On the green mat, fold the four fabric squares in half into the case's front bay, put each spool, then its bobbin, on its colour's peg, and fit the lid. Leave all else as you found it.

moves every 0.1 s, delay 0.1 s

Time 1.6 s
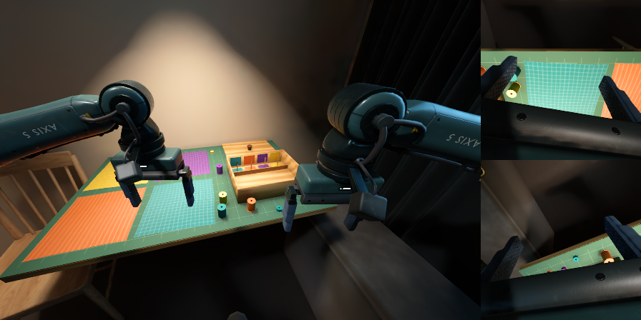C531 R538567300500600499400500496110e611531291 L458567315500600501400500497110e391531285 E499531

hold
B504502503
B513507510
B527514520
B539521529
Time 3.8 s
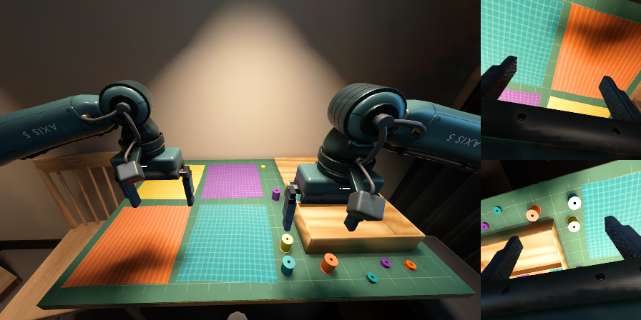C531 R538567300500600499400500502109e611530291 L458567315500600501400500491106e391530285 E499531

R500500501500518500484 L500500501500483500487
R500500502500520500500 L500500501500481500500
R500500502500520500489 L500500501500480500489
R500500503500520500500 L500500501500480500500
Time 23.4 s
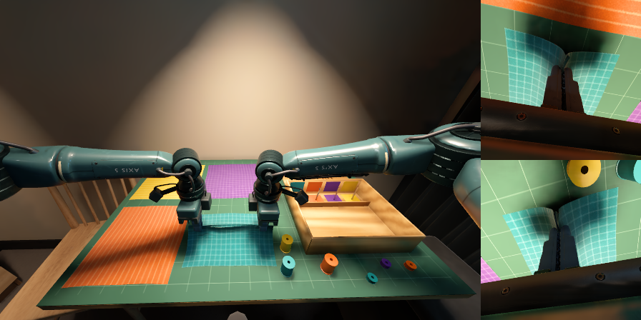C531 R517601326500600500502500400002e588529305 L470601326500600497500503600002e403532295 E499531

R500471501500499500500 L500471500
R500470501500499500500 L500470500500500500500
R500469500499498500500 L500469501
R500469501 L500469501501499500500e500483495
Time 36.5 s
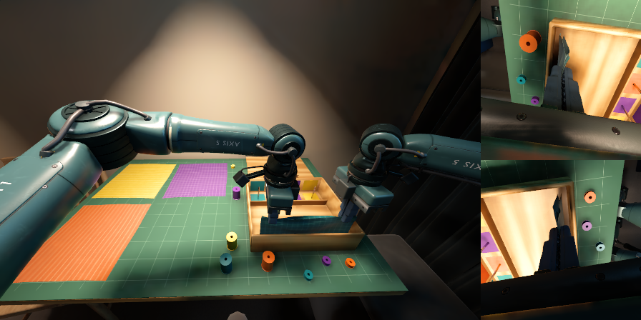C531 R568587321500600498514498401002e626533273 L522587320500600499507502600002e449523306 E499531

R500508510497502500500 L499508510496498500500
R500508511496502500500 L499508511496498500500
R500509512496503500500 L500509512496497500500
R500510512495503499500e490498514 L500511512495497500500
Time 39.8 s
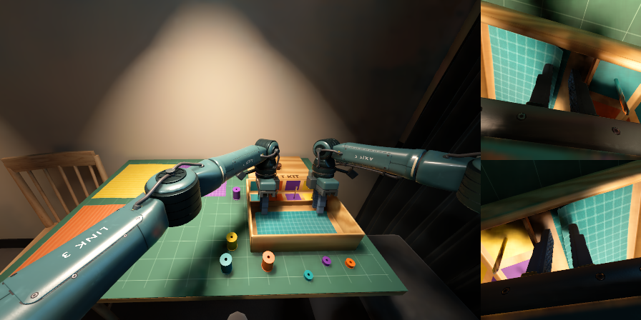C531 R567608349501597478504478403022e604540298 L521608348501598478497522598022e470550304 E499531

R500488503508500500503 L500489503507500500503
R500485501508500500500 L500485501507500500500
R500481499508500500507 L500481498508500500505
R500478497507500500500 L499479497507500500500
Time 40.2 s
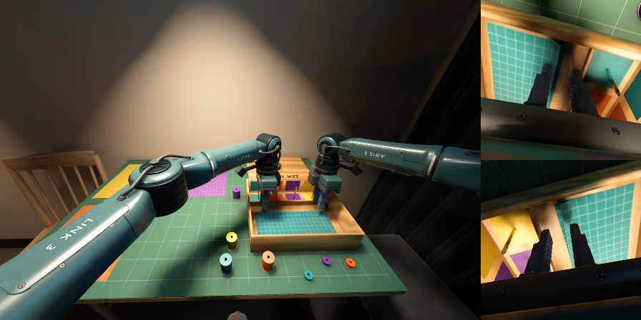C531 R567603350501599488504487401029e607537295 L521603349500599487496513599029e465548306 E499531

R500477496506500501504 L500477496507500500503
R500478494505500501500 L501478494505500500500
R501479492504500500500 L500479492503500500503
R500480490 L500480490502500500500
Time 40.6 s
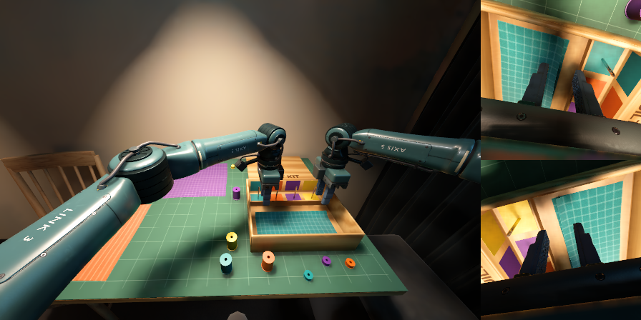C531 R567593347500600497504497400034e613533290 L521593346500600497496503600036e457541308 E499531

R500481487502500500505 L500480487502500500500
R500482485 L501481484502500500500
R501482483501500500500 L500482483501500500504
R500483481501500500500 L500483481
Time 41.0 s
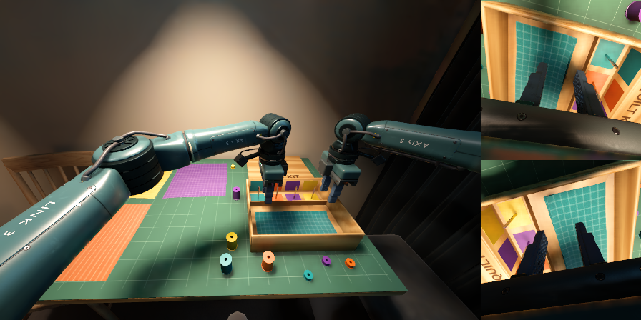C531 R567586342500600499504499400039e616531286 L521586341500600500496500600040e454537308 E499531

R500484481 L500485481500500500500
R500490487 L501490487
hold
hold
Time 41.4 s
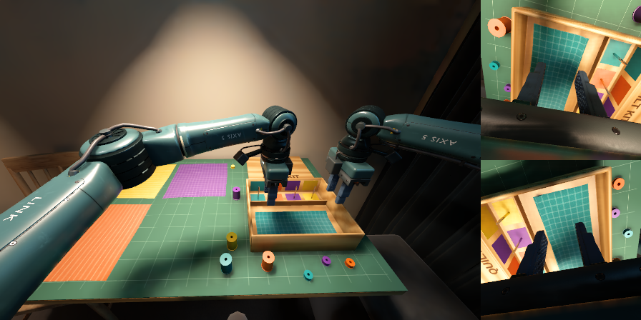C531 R568581336500600500504500400039e619529282 L522581335500600500496500600040e451534308 E499531

hold
hold
B500502500
B500505500
R500500500 B500508500
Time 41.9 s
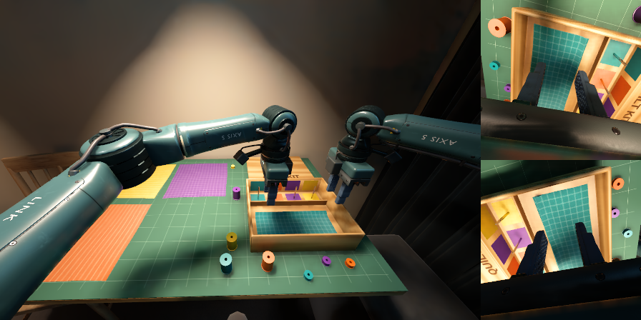C531 R568581336500600500504500400039e619529281 L521581335500600500496500600040e451534308 E499531

B499512500
B499515500
B499519500
B500522500
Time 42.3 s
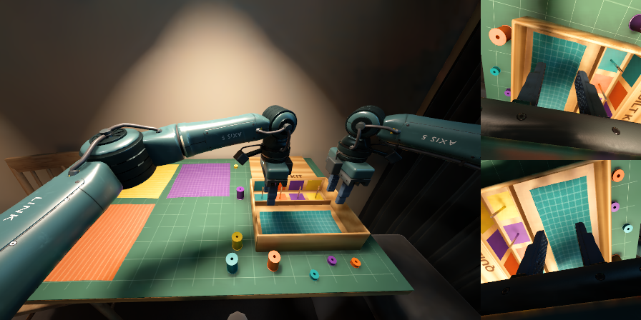C531 R568581336500600500504500400039e619529281 L521581335500600500496500600040e451534308 E499531

B499525500
B499527500
B499530500
B499532499
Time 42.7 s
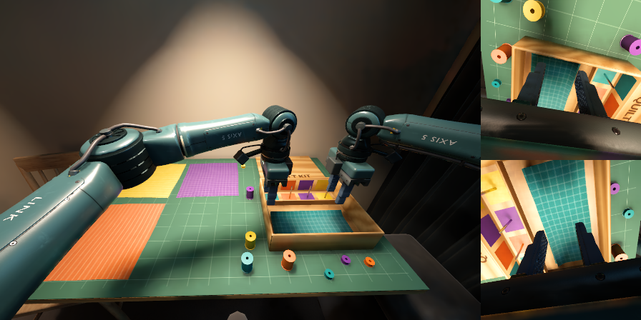C531 R568581336500600500504500400039e618529281 L522581335500600500496500600040e450534308 E499531

B499534499
B498536500
B498538500
B498539500
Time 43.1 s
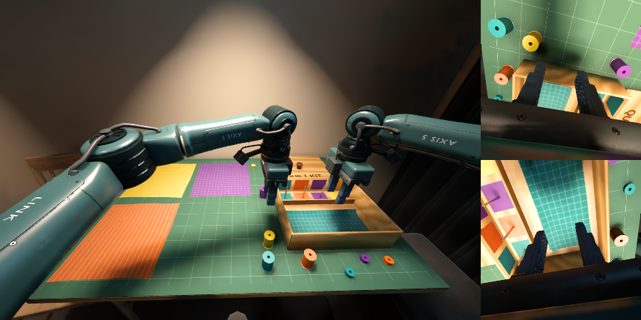C531 R568581336500600500504500400039e619529281 L521581335500600500496500600040e451534308 E499531

B499540500
B499541500
B499541500
B498541500
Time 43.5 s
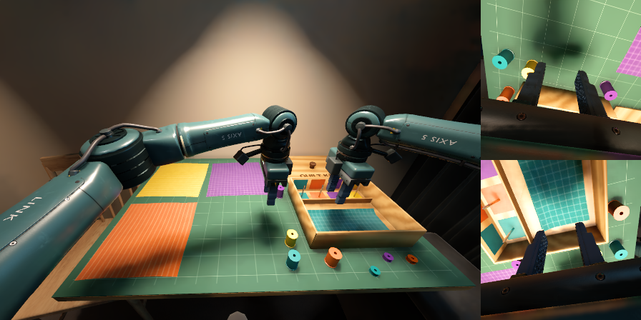C531 R568581336500600500504500400039e617529281 L522581335500600500496500600040e449534307 E499531

B498541500
B498540499
B499539499
B499538500
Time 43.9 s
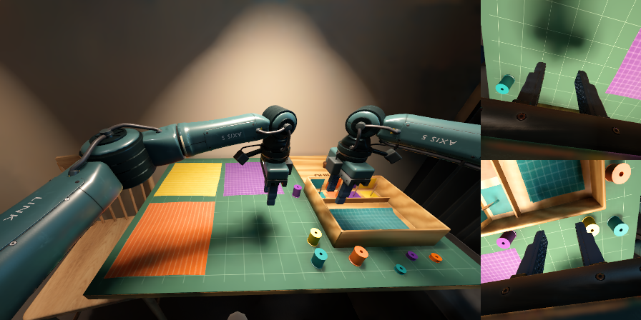C531 R568581336500600500504500400039e620529281 L522581335500600500496500600040e452534308 E499531

B499537500
B499535500
B499533500
B499531500
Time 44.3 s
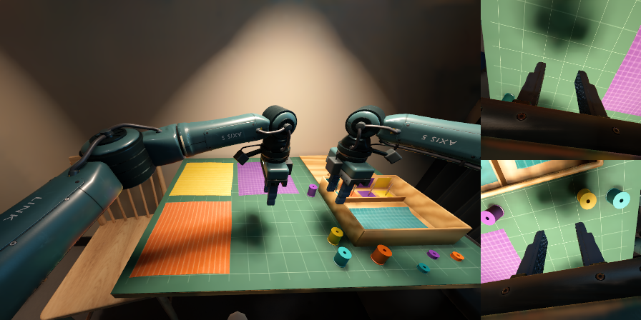C531 R568581336500600500504500400039e618529281 L522581335500600500496500600040e450534308 E499531

B498529500
B499526500
B499522500
B499519500
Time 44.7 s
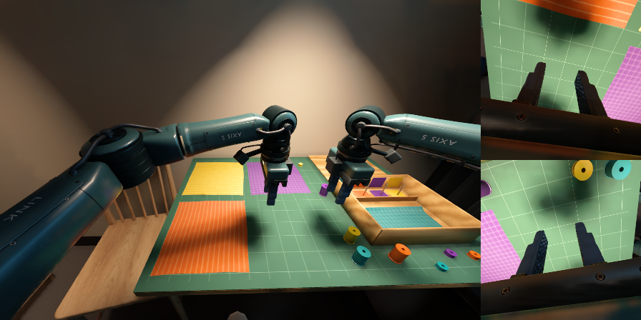C531 R568581336500600500504500400039e620529281 L522581335500600500496500600040e452534308 E499531

B499516500
B500513500
B500510500
B500506500
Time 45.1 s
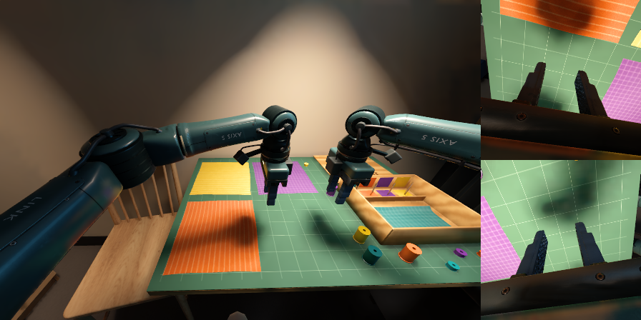C531 R568581336500600500504500400039e620529282 L522581335500600500496500600040e452534308 E499531

hold
hold
hold
hold
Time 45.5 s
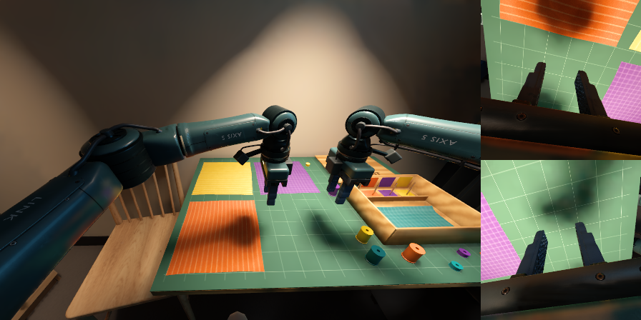C531 R568581336500600500504500400039e619529281 L522581335500600500496500600040e451534308 E499531

hold
R497500500 L497500500
R494500500 L494500500500500500497
R488500499 L488500499
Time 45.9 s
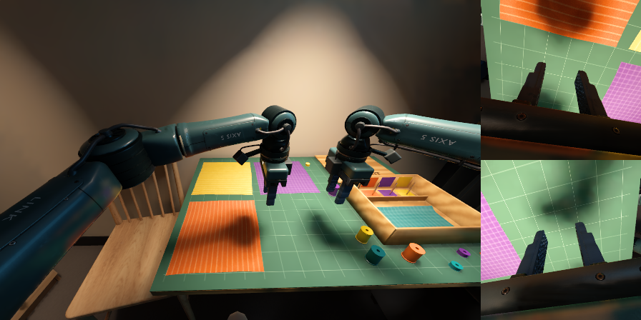C531 R567581336500600500504500400039e619529282 L521581335500600500496500600040e451534308 E499531

R483500499500500500497 L483500499
R478501499 L478501499
R474502499 L474502499
R470505499500499500500 L470505498
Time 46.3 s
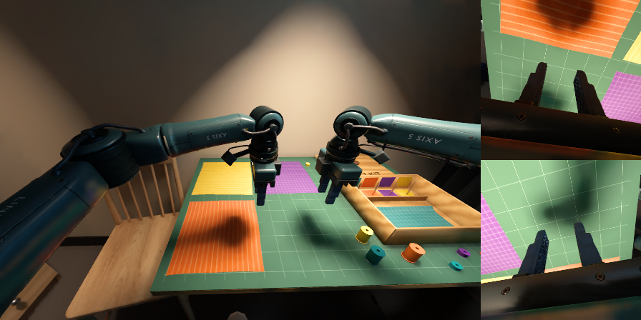C531 R560582335500600500504500400036e616528285 L513581334500600500496500600037e444534308 E499531

R467507498 L467507498499500500500
R464510498 L464510498
R462512498499500500500 L463512498
R461514498 L461515497
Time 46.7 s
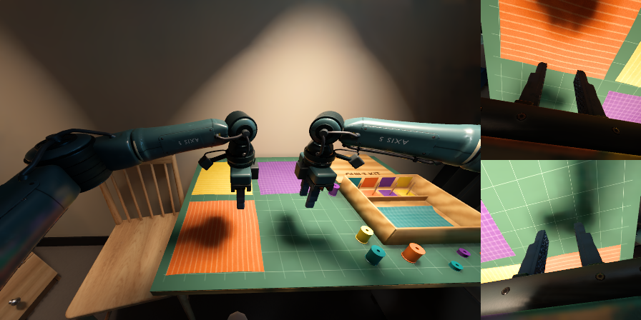C531 R546585334500600500505500400036e609528292 L499584333501600499496501600037e431536307 E499531

R461516498e473501520 L461516497
R462517498500499501500e473501518 L462517498499500501500
R462518498 L462518498
R464519498 L463519498
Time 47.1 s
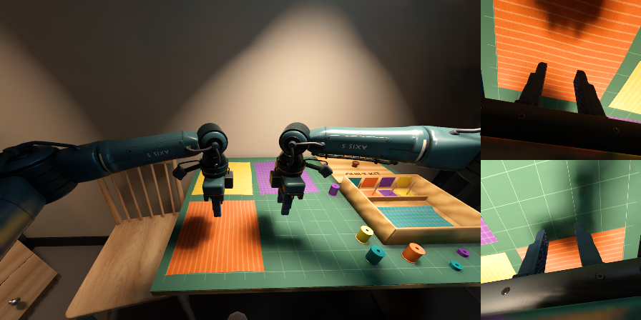C531 R528593333500600498505498400036e595529302 L481592332500600499496501600037e413541301 E499531

R465519498 L465519498
R469519498499500500500 L468518498499500500500
R471518498 L472518498
R476517499 L477517498
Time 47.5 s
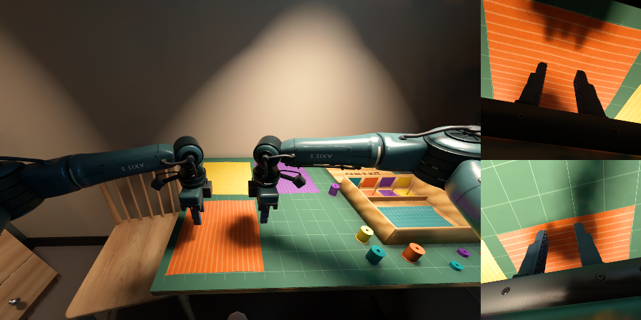C531 R516599332501600497505497400036e586532306 L469599331500600498496502600037e404544297 E499531

R480516499 L480516499
R487514499 L486514499
R492513500 L491513499
R496512500 L496512499
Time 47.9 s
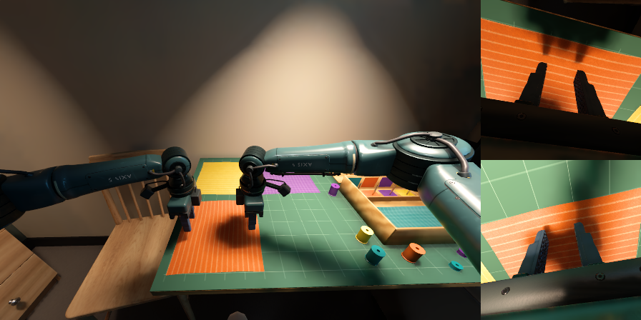C531 R508606332501600498505498400036e578536310 L462606331500600498496502600037e397547292 E499531

R498512500 L499512500
R500511500 L500511501
R501510500 L501510500
R500509500 L500509499
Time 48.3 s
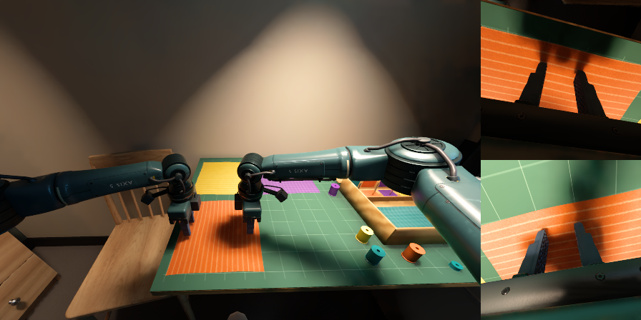C531 R508611332501600498505498400036e577539310 L461611331500600498496502600037e397550292 E499531

R500507500 L500507500
R500506500 L500506500
R500505500 L501505500
R500504500 L500504500
